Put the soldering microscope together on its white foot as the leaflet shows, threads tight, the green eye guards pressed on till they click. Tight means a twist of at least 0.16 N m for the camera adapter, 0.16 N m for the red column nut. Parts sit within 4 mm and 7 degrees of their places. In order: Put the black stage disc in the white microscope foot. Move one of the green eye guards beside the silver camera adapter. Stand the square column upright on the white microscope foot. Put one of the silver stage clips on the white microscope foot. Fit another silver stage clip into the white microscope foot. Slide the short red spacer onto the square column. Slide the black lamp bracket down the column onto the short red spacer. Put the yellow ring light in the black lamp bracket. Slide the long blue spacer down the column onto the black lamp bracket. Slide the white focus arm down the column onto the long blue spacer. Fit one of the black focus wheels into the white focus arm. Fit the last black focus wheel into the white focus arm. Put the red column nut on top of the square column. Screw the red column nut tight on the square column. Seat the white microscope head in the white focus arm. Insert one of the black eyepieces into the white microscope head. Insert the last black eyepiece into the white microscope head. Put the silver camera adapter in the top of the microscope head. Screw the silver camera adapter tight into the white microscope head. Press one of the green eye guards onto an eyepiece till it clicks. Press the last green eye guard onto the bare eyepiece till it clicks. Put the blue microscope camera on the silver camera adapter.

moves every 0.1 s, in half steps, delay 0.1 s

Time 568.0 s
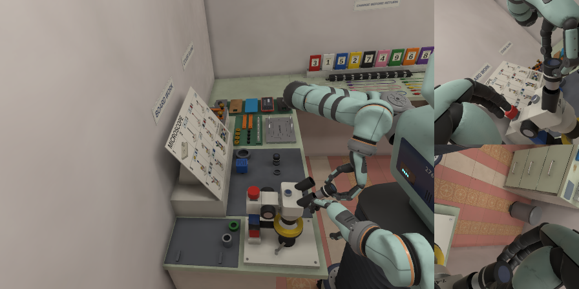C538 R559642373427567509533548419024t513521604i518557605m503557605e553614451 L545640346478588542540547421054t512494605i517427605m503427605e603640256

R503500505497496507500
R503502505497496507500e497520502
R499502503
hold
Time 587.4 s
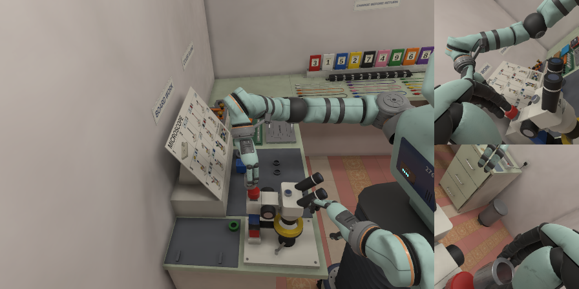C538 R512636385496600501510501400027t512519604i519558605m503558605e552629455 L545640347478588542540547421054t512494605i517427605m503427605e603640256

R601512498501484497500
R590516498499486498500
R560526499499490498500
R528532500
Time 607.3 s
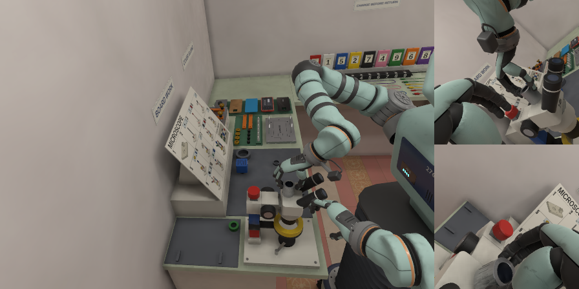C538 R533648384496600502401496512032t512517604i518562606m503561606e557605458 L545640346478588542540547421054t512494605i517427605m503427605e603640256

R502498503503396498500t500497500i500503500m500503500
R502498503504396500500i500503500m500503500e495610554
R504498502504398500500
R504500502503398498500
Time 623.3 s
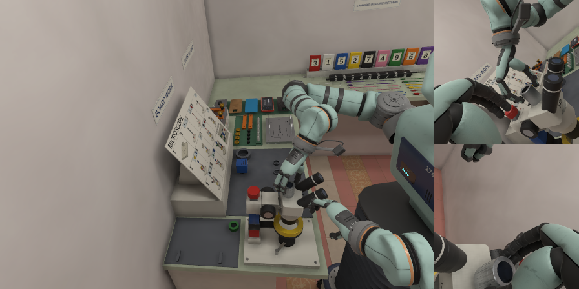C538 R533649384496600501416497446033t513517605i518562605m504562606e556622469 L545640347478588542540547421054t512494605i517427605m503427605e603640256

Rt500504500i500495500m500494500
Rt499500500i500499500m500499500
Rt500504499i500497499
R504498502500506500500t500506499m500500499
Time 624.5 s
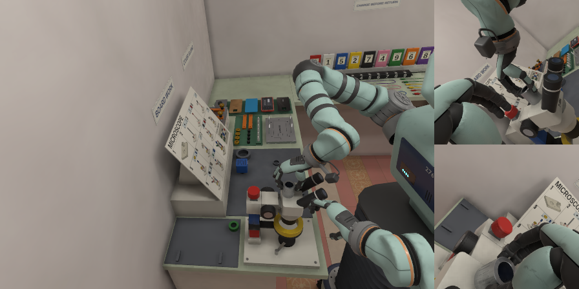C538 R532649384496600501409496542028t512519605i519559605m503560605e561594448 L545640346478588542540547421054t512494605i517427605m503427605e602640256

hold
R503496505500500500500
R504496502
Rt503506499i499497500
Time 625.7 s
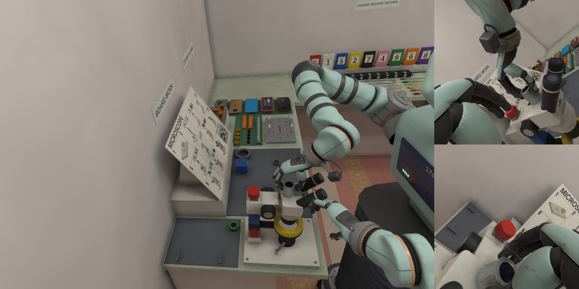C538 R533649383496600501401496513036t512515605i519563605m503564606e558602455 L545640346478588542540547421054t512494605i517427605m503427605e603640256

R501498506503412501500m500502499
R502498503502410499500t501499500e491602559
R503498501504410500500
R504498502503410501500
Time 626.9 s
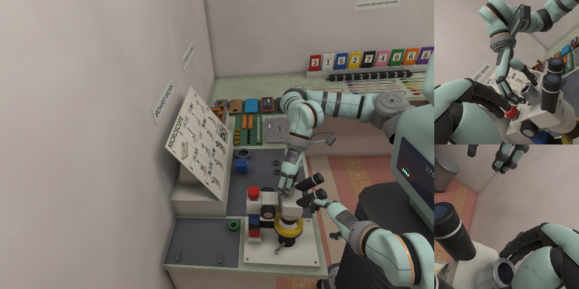C538 R533649384496600501441498419040t513513605i518565605m503566605e556631472 L545640347478588542540547421054t512494605i517427605m503427605e603640256

Rm500490500
R501498502500502500500t500505500i500495500m500496500
Rt500505500i500495500m500501500
Rt500501500i500498500m501500500
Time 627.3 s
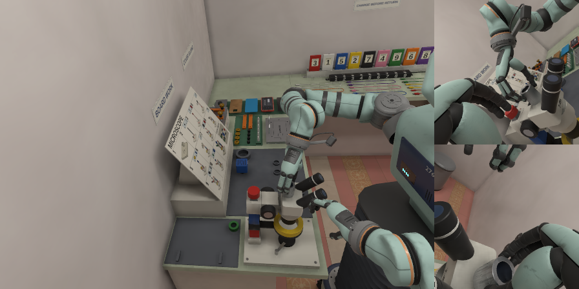C538 R533649384495600501439498421030t513518605i518560605m503560605e556630472 L545640347478588542540547421054t512494605i517427605m503427605e603640256

Rt501512497i500494498m500495499
R503496501500504500500t502521494i499488497m500492498
R503496501500520500500t501519494i499489497m500493498e498494497
R503496501498538501500t501521494i499487497m500493498
R503496501498548501500t502522493i499486496m500492497
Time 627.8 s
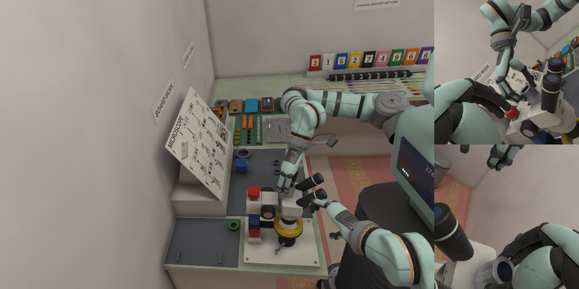C538 R533649384496600501431498428027t512520604i518559605m503559605e556628471 L545640347478588542540547421054t512494605i517427605m503427605e603640256

R501496502498550501500t504525492i499485496m500490497
R501496502497550502500t506528490i499484495
R501496502497550502500t508529489i499483494m501489496
R502496503497550499500
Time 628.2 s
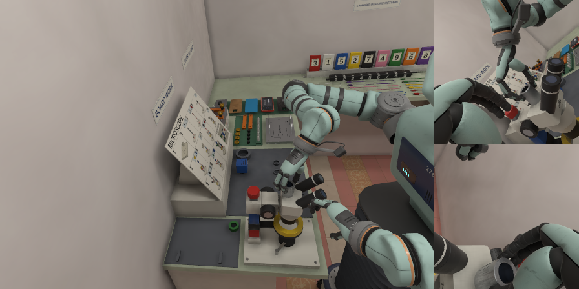C538 R533649384495600501412496454026t508520604i518558605m503559605e556620468 L545640347478588542540547421054t512494605i517427605m503427605e603640256

R502496503497546499500t511529489
R499496503498528501500
Rt512527490i498485495
R500496504500504500500t512526491i498487496
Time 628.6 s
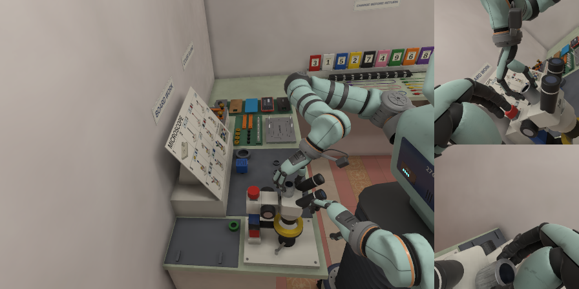C538 R533649384495600501402495482025t507520604i519557605m504559605e556611463 L545640346478588542540547421054t512494605i517427605m503427605e603640256

Rt513525491m500490496
R502496503t513524492i498488496m500490497
R502496503500502500500m500491497
R502496503498512501500t511523492
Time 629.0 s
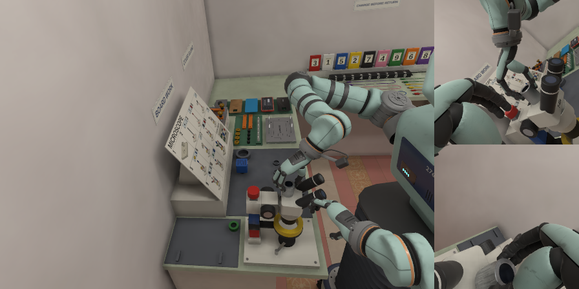C538 R533649384495600501402495483026t510520604i518557605m503559605e556611463 L545640347478588542540547421054t512494605i517427605m503427605e603640256

R502496503498522501500e499488487
R501496502500516500500
R501496502t510525491i499487496m500490497
Rt504526491i499486496m501489496
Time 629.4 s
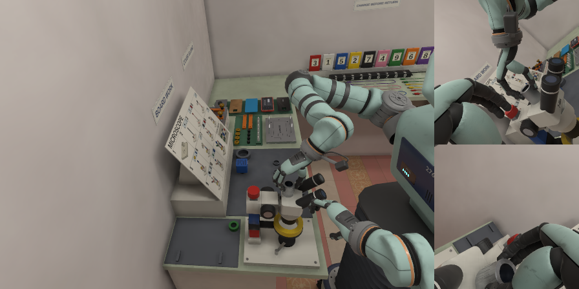C538 R533649383495600501400495493023t518522604i517556604m503559605e556609460 L545640346478588542540547421054t512494605i517427605m503427605e603640256

Rt500526491m501488496
Rt500525490i499486495
R502496503500492500500t499524491m501489496
R502496503500482500500t498521493i499489496
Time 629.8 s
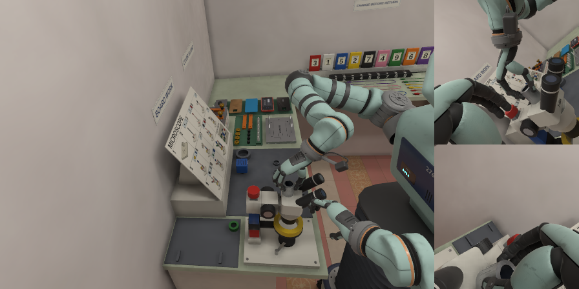C538 R533649384495600501401495491022t518522604i518555604m503559605e556610461 L545640346478588542540547421054t512494605i517427605m503427605e603640256

R503496505500478500500t498519494i499491497m501490497
R503496505500478500500t496517495m501491497
R502496503500486500500t495516495i500492498
Rm501492497
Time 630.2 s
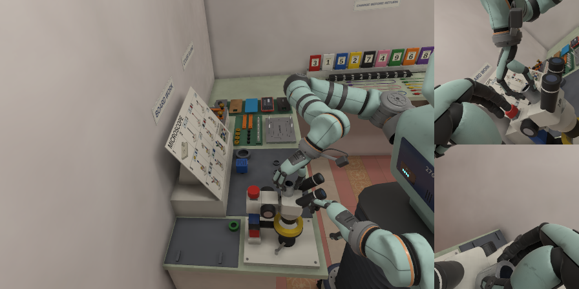C538 R533649384495600501403495477022t519522604i517555604m503558605e556614464 L545640347478588542540547421054t512494605i517427605m503427605e603640256

Rt494516495
Rt494518494i500491497m500491497
Rt495515496i500493498m500493498
Rt498505499i500498499m500498499
R503494505t501499500i500501500m501500500
Rt501499500i500502500m500501500
R502496503t500498500i500502500m500502500
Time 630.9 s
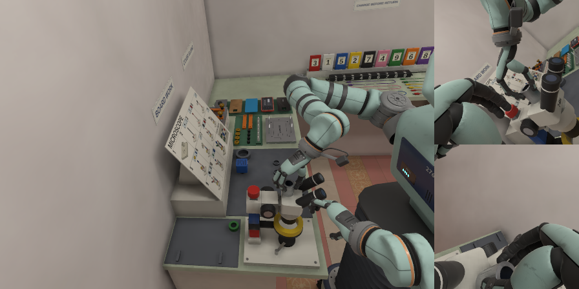C538 R533648384495600501403495477024t520521604i518556604m504559605e556614464 L545640347478588542540547421054t512494605i517427605m503427605e603640256

Rt499498500i500503500m500503500
R502492503t498494500i500506501m500506500
R500470504500498500500t495487500i500512501m500511500
R492446507500496500500t495488500i500511501m500508500
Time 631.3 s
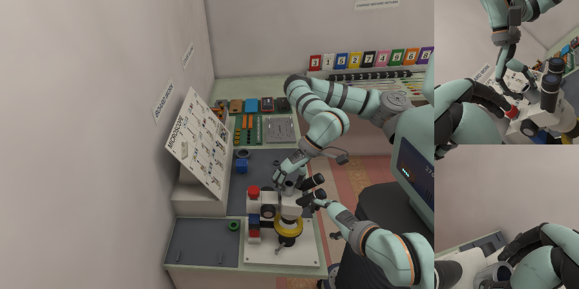C538 R533646384495600501403496476037t518515604i518563605m503566605e556612464 L545640347478588542540547421054t512494605i517427605m503427605e603640256

R465438516500490500500t495492500m500505500
R436444529499482498500t497497500
R417458540499474498500t498500500m500501500e494544517
R413478542500470500500i500501500
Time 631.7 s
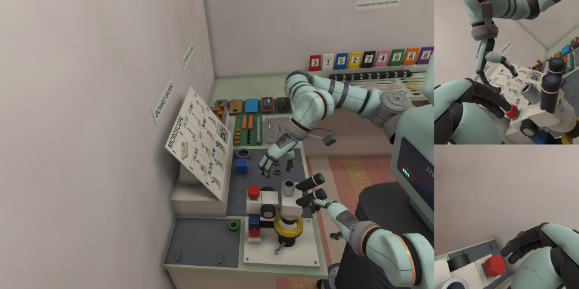C538 R520634389497600500407497464051t513507604i518570606m503571605e557615468 L545640347478588542540547421054t512494605i517427605m503427605e603640256

R425522535500470500500
R442562528500470500500
R458586520500472500500
R470594516501476502500
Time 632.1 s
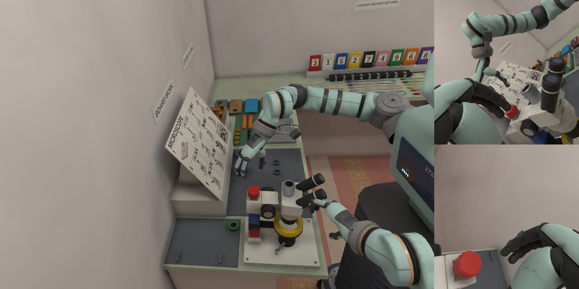C538 R507643395498600500416498446051t513508604i518571606m503571605e556626470 L545640347478588542540547421054t512494605i517427605m503427605e603640256

R475598513501476502500
R475598513502476499500
R475596513501476497500
R473596514500478500500
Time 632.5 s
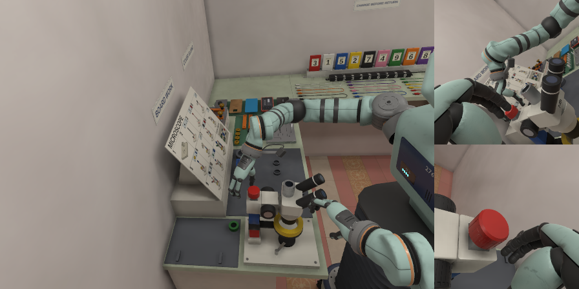C538 R500668398499600500429499430051t513508604i518571606m503571605e557646472 L545640347478588542540547421054t512494605i517427605m503427605e603640256

R473598514500478500500
R475596513500476500500
R475596513500476500500
R475596513500476500500
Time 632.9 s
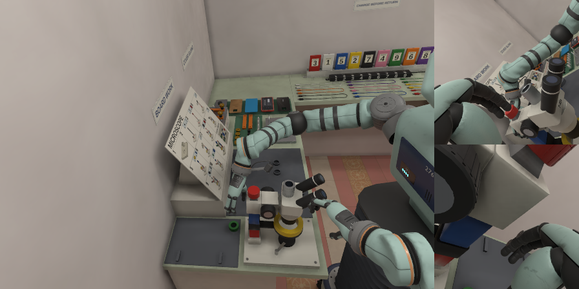C538 R493690401500600500442500418051t513508604i518571606m503571605e559658469 L545640347478588542540547421054t512494605i517427605m503427605e603640256

R477590512500478500500
R480580510501482502500
R490564506501490502500
R498544504501496502500
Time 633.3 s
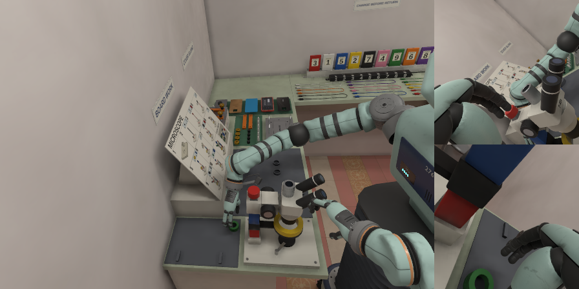C538 R489709403501600500454500411051t513508604i518571606m503571605e560666462 L545640347478588542540547421054t512494605i517427605m503427605e603640256

R502520503
R504504502
R503496501500500500500
R503496501
R503498501t500503500i500498500m500497500
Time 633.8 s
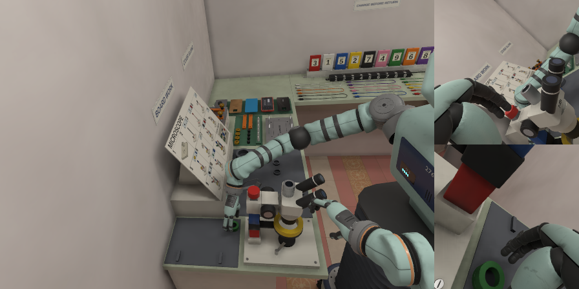C538 R489712403500600500454500411051t513508604i518571606m503571605e560667461 L545640347478588542540547421054t512494605i517427605m503427605e603640256

R503508501t500506500i500495500m500495500
R503518501m500495500
R503518501t500505500i500495500m500495500
R502514499t500504500i500495500m500495500
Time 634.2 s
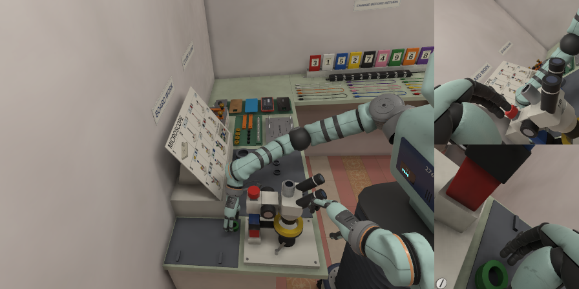C538 R489715403500600500454500411041t513512604i518567606m503567605e561669461 L545640347478588542540547421054t512494605i517427605m503427605e603640256

Rt500504500i500494500m500495500
Rt500504500i500494500m500495500
Rt500504500i500494500m500495500
Rt500499500i500499500m500495500
